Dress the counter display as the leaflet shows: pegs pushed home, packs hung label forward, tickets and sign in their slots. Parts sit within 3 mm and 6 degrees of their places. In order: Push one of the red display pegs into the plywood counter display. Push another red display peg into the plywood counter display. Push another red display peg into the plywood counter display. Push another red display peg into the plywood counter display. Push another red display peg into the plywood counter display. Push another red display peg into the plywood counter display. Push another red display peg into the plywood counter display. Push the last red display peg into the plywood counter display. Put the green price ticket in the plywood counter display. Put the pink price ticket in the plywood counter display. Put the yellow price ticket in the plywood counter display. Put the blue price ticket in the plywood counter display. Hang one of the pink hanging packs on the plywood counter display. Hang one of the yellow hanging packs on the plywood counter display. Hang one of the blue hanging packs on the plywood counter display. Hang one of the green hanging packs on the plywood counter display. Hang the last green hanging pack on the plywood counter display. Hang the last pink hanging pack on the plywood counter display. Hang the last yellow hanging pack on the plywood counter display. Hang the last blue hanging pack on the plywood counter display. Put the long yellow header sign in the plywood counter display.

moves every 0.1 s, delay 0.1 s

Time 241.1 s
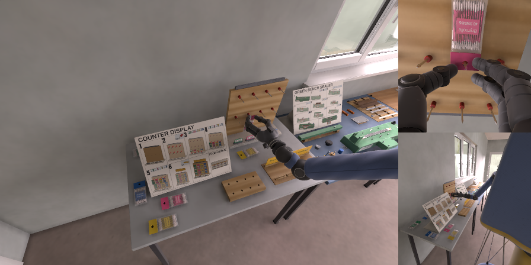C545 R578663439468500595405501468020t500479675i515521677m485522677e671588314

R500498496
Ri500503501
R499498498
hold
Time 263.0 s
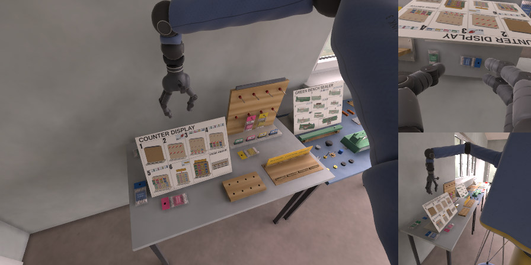C545 R480623410500600500406500466068t500454677i515545678m485545678e577512370

R497500499
R497500499
hold
hold
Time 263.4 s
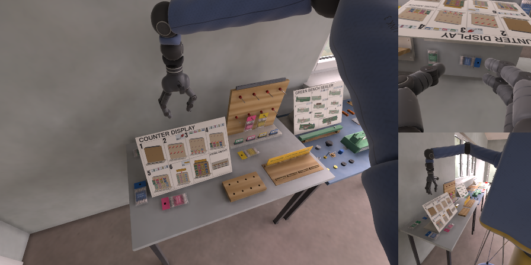C545 R479624410500600500406500466068t500454677i515545678m485545678e577512370

R497498500500490500500e490485496
R494499503500480499500e483478494
R489508508500473499500e477490499
R485521512500469499500e473505504
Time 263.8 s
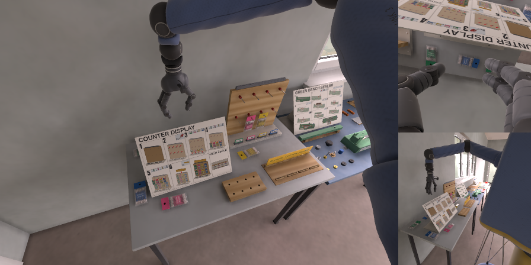C545 R478624411501600500414501448068t500454677i515545678m485545678e571506369

R483531516500468499500e470515507
R483538516500467499500e470525510
R482544514500467499500
R482548513500467499500
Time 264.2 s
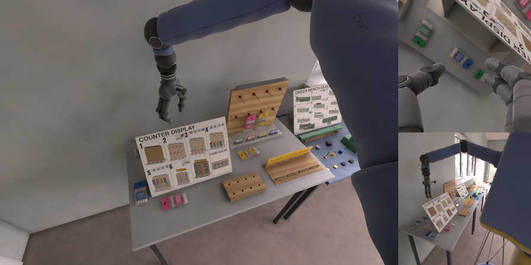C545 R471639419502600500449501414068t500454677i515545678m485545678e558514372

R483552513500467499500
R484554513501468499500
R486555512501470499500
R489554509500473499500
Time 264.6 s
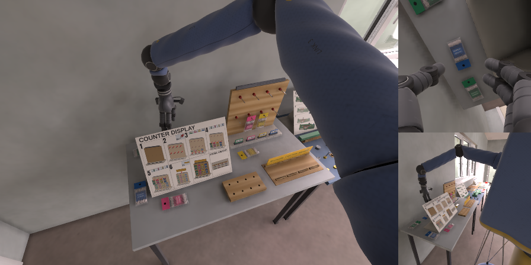C545 R464662425504600500495500400068t500454677i515545678m485545678e542527374

R493547505500478500500e484542505
R497538502501484500500e494540505
R501526500501491500500e497528503
R500515499
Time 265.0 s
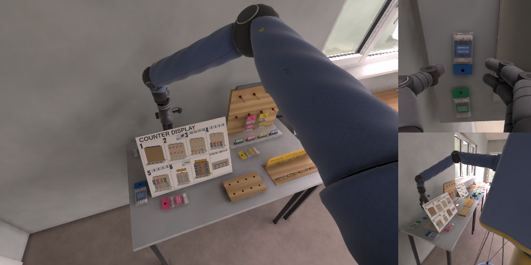C545 R462681427505600501525499403068t500454677i515545678m485545678e538540375

R499506498
hold
R499499499
hold
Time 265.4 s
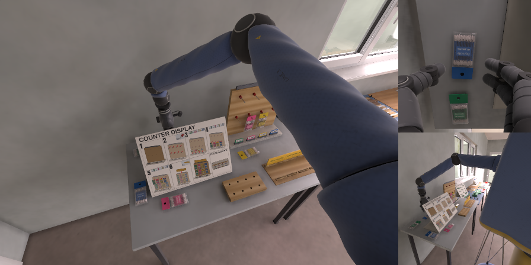C545 R462684428505600501526500403068t500454677i515545678m485545678e538541376

hold
hold
R500498499
R501497499
hold
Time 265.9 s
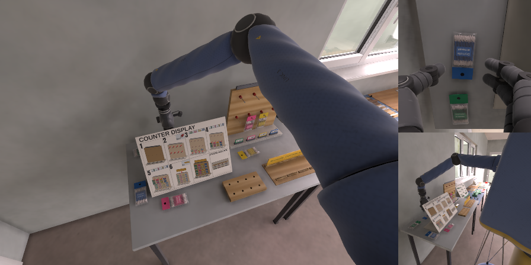C545 R463684428505600501526500403068t500454677i515545678m485545678e538541376

hold
R500499499
hold
R500503499
R498515500e495521501
R498526502e497536502
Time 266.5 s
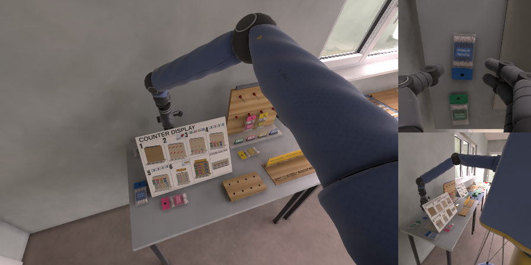C545 R463685428505600501526500403068t500454677i515545678m485545678e538544376

R499531501e496537501
R499527500
R499518500
R500510499
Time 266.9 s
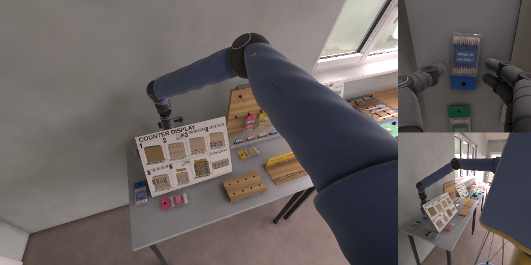C545 R463698428505600501526499403068t500454677i515545678m485545678e537555376

R500503499
hold
hold
Rt500505500i500495500m500495500
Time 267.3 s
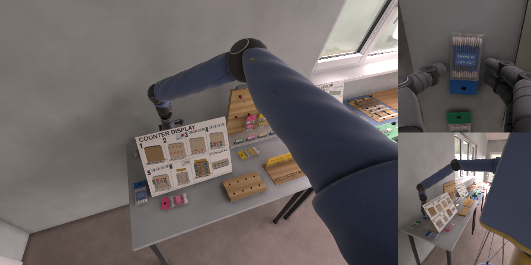C545 R463699429505600501526500403068t500454677i515545678m485545678e537556376

hold
Rt500505500i500495500
Rt500505500i500495500m500495500
Rt500505500i500494500m500495500
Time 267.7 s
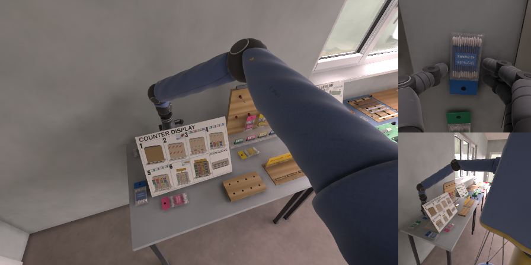C545 R463699429505600501526499403059t500459677i515540678m485543678e537556376

Rt500505500m500495500
Rt500501500i500499500m500495500
Rm500495500
Rm500495500
Rm500495500
Rm500495500
Rm500495500
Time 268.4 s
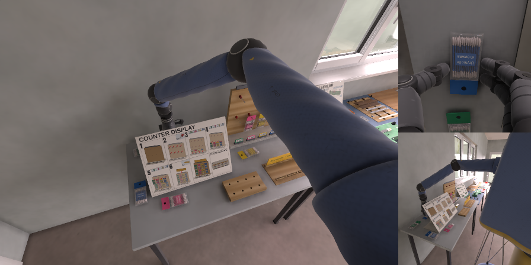C545 R463699429505600501526499403054t500461677i515538679m485538678e537556376

Rm500495500
Rm500495500
Rt500502499i500498499m500499499
Rt500505499i500496499m500497499
Rt500508499i500494499m500495499
Rt500509498i500493499m500493499
R499496498
R499484499501501500500m500492499
R501468499502502500500m500493499
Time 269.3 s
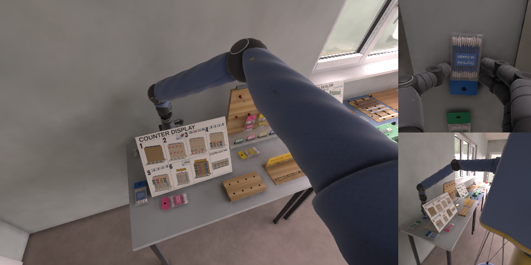C545 R463698429505600501526500403051t500464676i515537678m485537678e538554376

R507452500503505501500i500493499
R514444501504508502500
R522441502504509502500e534462500
R527442503503508502500e536463498
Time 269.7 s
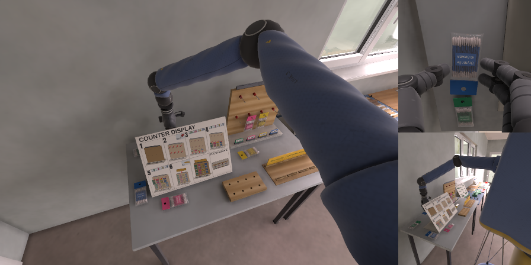C545 R467678429503600506517505402051t500463676i515536678m485537678e551538377

R532445503503508502500e541466496
R537448502503509502500e545470494
R541450502504509502500e548470491
R543453501504508502500
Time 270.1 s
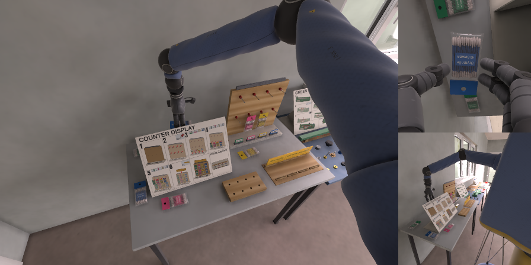C545 R482655431501599512504512401051t500463676i515536678m485536678e572523373

R545456499503508502500
R547459498503509503500
R548461496504510503500e555481481
R550464494504510503500e555483478
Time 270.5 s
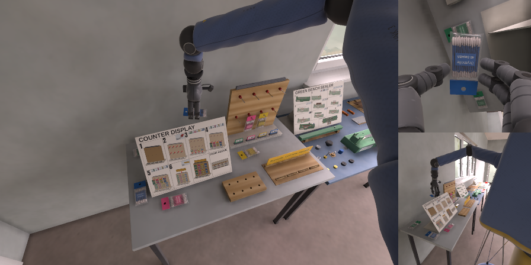C545 R502637431498598518491518402051t500463676i515536678m485536678e596512366

R553468491504511504500e559489475
R555473488504512505500e562494472
R557478487505513505500e565499468
R558484485505513506500e565505465
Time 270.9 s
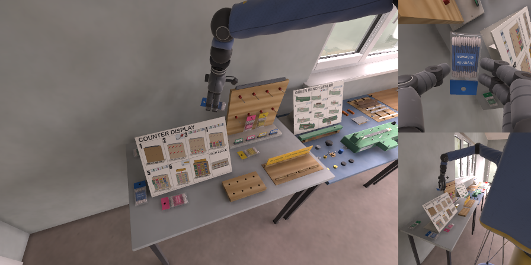C545 R526624427495597526472523407051t500463676i515536678m485536678e623508353

R558490484505514507500e565512462
R559497485505514507500e564517459
R559505486505514508500e562523456
R558511488505514508500
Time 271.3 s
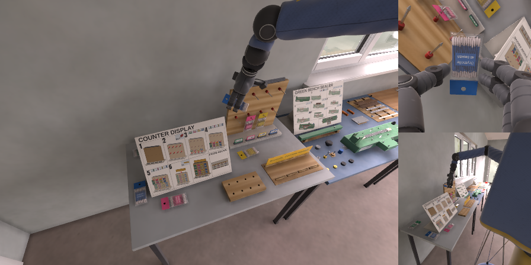C545 R551621422491593535451526417051t500463676i515536678m485536678e651514335

R556518492505513508500
R554524495505512507500
R551529500504511507500e540536460
R548532503504511508500e534532461
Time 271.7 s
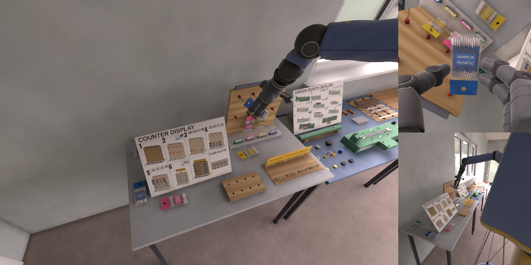C545 R576630419488589543433525430051t500463676i515536678m485536678e671529317

R547535506504510508500
R546539508504510507500
R545540512504510508500
R543542514504509508500e515527477
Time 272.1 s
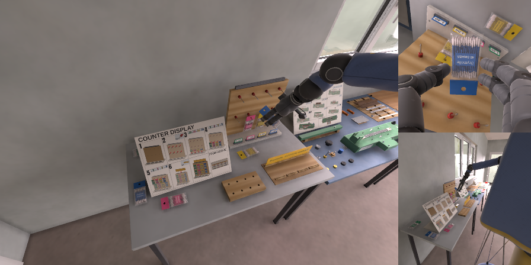C545 R596647423485585550421520442051t500463676i515536678m485536678e681542303

R542543516504510509500e511524482
R538541516505510510500e508523487
R532537516505510510500e505521492
R524529515505510509500e503519497
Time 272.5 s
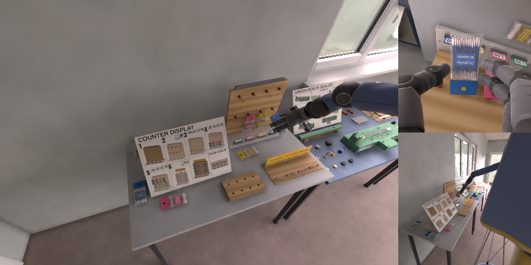C545 R615666430482580557411511456051t500463676i515536678m485536678e685551298

R515520513504510510500e503520496
R508512510504509509500e502518496
R501505507503505505500e500512500
R497499506501501502500
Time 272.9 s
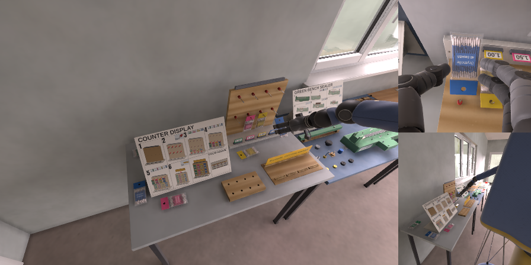C545 R621675435480575563405501469051t500463676i515536678m485536678e685558296

hold
hold
R499498499501500500500
hold
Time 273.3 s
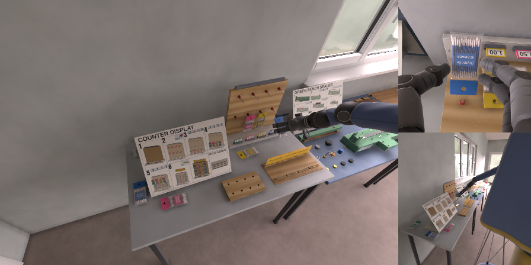C545 R621675437479575563405500469051t500463676i515536678m485536678e685558297

hold
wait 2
R498498499
R498497499
hold
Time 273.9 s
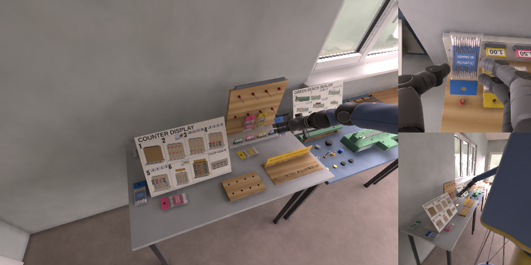C545 R620675437479574564405500469051t500463676i515536678m485536678e685558297

hold
R498498503510500504500
R496497507519500507500
R497496507522500508500
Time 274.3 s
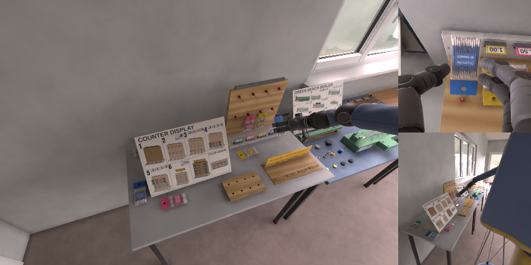C545 R620675438477568570405500469051t500463676i515536678m485536678e687561294

R497495509520500507500
R497498509514500505500
R495499510509499503500
R495500511507500502500
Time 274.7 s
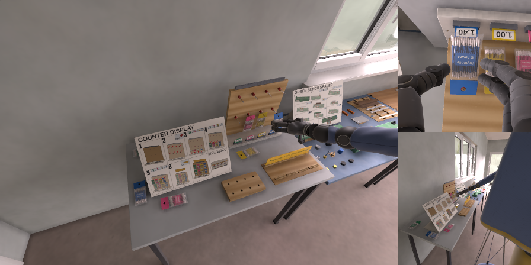C545 R618673443472547583405499468051t500463676i515536678m485536678e686567294

R496500510508500502500e492508516
R496502508511500503500e491514516
R497502509514500505500
R496505506517500506500
